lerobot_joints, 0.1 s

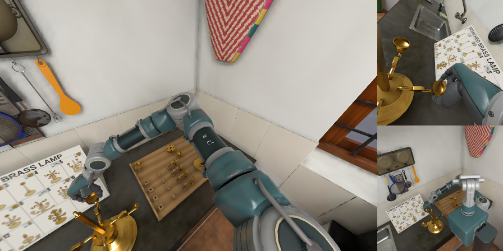R joints 96 21 -116 92 95 -30 4, 534 99 167, -5 1 -100, 42 91 -1, 25, tips 14 18 124, 14 70 125, 6 45 63, -10 43 56, -22 42 50. Torso joints 862. Base. Head -40 38. Camera 121 -58 700, 60 -51 -62, -64 -77 0
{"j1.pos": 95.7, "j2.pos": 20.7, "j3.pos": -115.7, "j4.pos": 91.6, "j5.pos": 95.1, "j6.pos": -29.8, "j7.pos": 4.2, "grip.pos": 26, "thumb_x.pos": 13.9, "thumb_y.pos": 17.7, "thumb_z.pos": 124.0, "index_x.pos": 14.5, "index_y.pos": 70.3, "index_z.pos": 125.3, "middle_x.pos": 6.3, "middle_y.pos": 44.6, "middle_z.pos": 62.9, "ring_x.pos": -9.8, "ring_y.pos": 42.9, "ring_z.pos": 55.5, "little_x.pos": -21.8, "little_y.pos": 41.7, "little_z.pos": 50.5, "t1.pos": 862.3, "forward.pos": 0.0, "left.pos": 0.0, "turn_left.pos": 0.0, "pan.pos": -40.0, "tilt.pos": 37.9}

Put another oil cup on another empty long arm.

{"j1.pos": 95.7, "j2.pos": 20.7, "j3.pos": -115.7, "j4.pos": 91.6, "j5.pos": 95.1, "j6.pos": -29.9, "j7.pos": 4.1, "grip.pos": 10, "thumb_x.pos": 14.9, "thumb_y.pos": 24.7, "thumb_z.pos": 123.0, "index_x.pos": 15.5, "index_y.pos": 64.2, "index_z.pos": 124.3, "middle_x.pos": 6.3, "middle_y.pos": 44.6, "middle_z.pos": 62.8, "ring_x.pos": -10.0, "ring_y.pos": 42.7, "ring_z.pos": 55.7, "little_x.pos": -21.1, "little_y.pos": 40.9, "little_z.pos": 51.2, "t1.pos": 862.2, "forward.pos": -0.2, "left.pos": 0.1, "turn_left.pos": 0.0, "pan.pos": -40.0, "tilt.pos": 37.9}
